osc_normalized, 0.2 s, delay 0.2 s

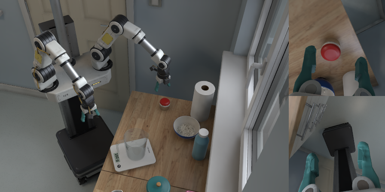R 398 -59 136, 0 0 -100, 0 -100 0, 72. L 410 402 137, 0 0 -100, 0 100 0, 72. Camera 1492 -376 1464, -59 35 -73, 51 86 0

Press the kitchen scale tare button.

[0.003, 0.001, -0.001, 0.000, 0.000, 0.000, -1.00, 0.099, -0.015, -0.155, 0.000, 0.000, 0.000, -1.00]
